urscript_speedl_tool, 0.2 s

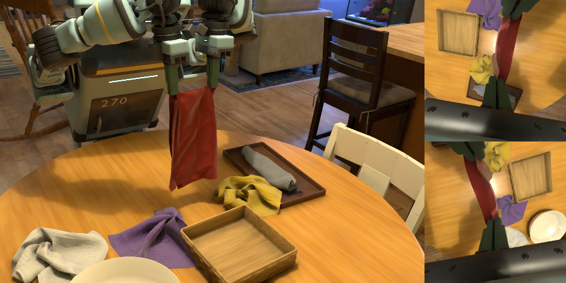R -78 367 960, 11 99 -8, 52 -13 -85, 2. L 19 367 1021, 1 99 -13, -51 12 85, 2. Base. Camera 717, 2 47 88, 100 -5 0

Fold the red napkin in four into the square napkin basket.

speedl(in_tool([0.000, -0.187, 0.000, 0.54, 0.00, 0.05]), a=5) # right
rq_move(248) # right
speedl(in_tool([-0.001, 0.185, 0.004, -0.55, 0.01, -0.02]), a=5) # left
rq_move(248) # left
set_base([0.000, 0.000, 0.00])
